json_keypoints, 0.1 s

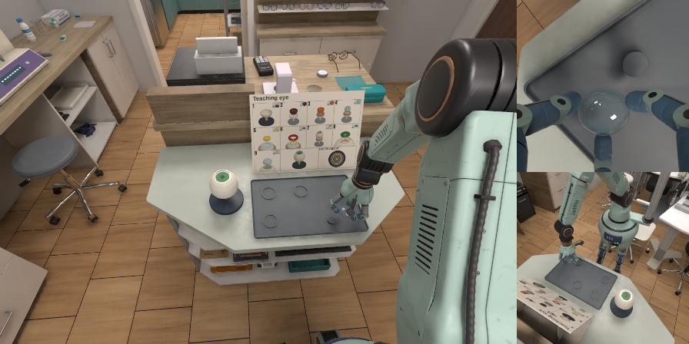R 393 -184 41, 0 0 -100, 95 32 0, 46, tips 0 -31 147, 28 16 146, -26 15 147. Base. Camera 49 193 718, 64 -14 -76, -21 -98 0
{"arm": {"points": [393.4, -183.6, 161.1, 361.6, -194.2, 41.3, 424.5, -172.8, 41.0], "thumb": [0.0, -31.0, 147.0], "index": [27.8, 16.3, 146.1], "middle": [-26.3, 15.4, 146.6]}, "base": [0.0, 0.0, 0.000]}

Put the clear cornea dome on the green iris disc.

{"arm": {"points": [409.4, -142.2, 182.6, 379.7, -153.2, 62.6, 438.6, -131.3, 62.5], "thumb": [0.0, -29.1, 146.6], "index": [26.6, 14.7, 145.5], "middle": [-25.3, 14.5, 146.3]}}
